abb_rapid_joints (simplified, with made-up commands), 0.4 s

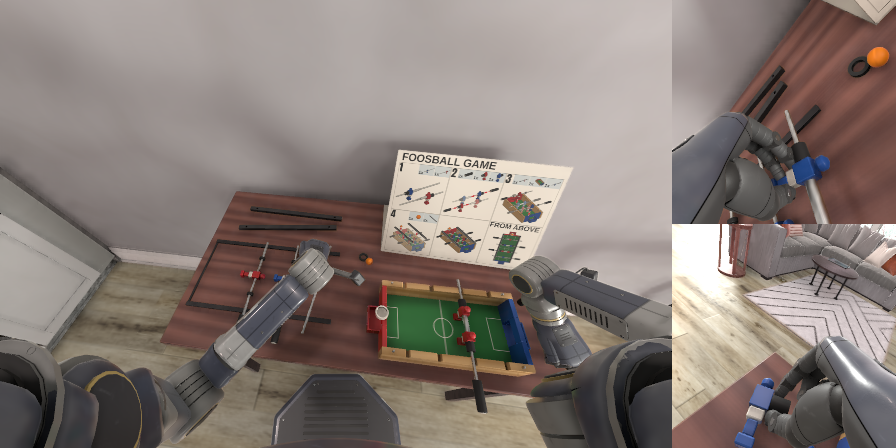R joints 81 75 -129 88 59 -98 -167, 222 -527 47, -3 -36 -93, -96 -24 12, 7, tips 16 28 125, 16 57 125, 6 44 71, -9 40 62, -20 38 55. L joints 28 14 -71 98 -17 -78 32, 445 56 51, 3 21 -98, -99 16 1, 6, tips 9 -34 124, 25 -55 125, 5 -55 123, -10 -42 57, -21 -38 54. Torso joints 648. Base. Head 0 53. Camera 107 -2 701, 60 0 -80, 0 -100 0
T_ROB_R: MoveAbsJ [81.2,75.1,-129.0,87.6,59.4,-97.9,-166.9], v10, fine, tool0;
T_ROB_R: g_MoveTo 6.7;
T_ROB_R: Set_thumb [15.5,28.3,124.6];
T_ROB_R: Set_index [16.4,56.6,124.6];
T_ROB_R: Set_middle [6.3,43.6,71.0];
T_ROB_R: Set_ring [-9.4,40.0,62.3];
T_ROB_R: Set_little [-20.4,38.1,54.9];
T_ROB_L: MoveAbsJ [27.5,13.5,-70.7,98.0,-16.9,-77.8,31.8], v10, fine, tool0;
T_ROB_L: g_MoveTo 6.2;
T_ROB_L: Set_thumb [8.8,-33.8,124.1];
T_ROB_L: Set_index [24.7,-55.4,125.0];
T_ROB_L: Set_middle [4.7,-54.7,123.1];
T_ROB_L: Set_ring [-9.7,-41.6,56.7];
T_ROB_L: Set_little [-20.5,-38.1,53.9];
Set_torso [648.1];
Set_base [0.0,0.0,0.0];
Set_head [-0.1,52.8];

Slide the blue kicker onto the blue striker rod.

T_ROB_R: g_MoveTo 0.0;
T_ROB_R: Set_thumb [16.2,36.6,122.2];
T_ROB_R: Set_index [17.6,48.5,121.8];
T_ROB_R: Set_middle [6.3,43.4,71.3];
T_ROB_R: Set_ring [-9.5,40.2,62.3];
T_ROB_R: Set_little [-20.2,38.6,55.4];
T_ROB_L: MoveAbsJ [22.0,20.5,-72.1,97.5,-14.0,-84.6,23.5], v80, fine, tool0;
T_ROB_L: g_MoveTo 0.0;
T_ROB_L: Set_thumb [21.6,-71.7,105.9];
T_ROB_L: Set_index [20.0,-38.6,117.7];
T_ROB_L: Set_middle [4.7,-42.0,117.0];
T_ROB_L: Set_ring [-9.9,-41.3,56.5];
T_ROB_L: Set_little [-20.2,-38.1,53.9];
Set_base [0.0,0.1,0.0];
